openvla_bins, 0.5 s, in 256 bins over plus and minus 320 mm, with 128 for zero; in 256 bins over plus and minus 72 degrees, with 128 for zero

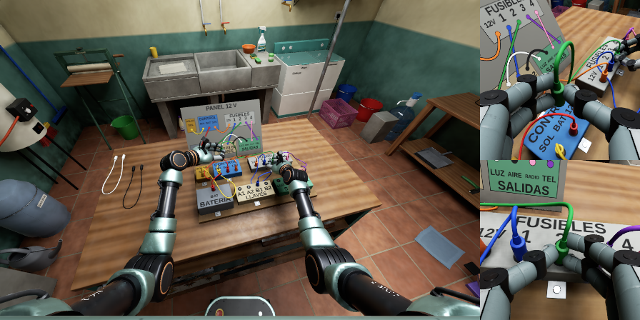R 167 4 894, -19 -27 94, 94 -31 10, 3, tips 0 -10 144, 12 12 146, -12 9 146. L -84 -42 766, 58 -22 79, 73 57 -37, 5, tips 0 10 145, 12 -11 146, -12 -12 147. Base. Head 0 48. Camera 747, 0 -67 -74

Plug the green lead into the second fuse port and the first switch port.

128 124 125 130 128 128 44 128 117 132 128 137 131 128 137 131 128 128 128 128 128 128 0 128 128 128 128 128 128 128 128 128 128 128 128 128 128
